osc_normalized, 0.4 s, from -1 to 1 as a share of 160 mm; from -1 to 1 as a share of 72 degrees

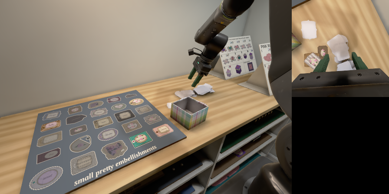R 596 -248 96, 30 19 -93, 87 -46 19, 67. Base. Camera 84 320 403, 77 -41 -49, -48 -88 -1

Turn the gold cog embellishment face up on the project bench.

[-0.053, -0.430, -0.152, 0.022, -0.027, 0.210, -0.21, 0.000, 0.000, 0.000]
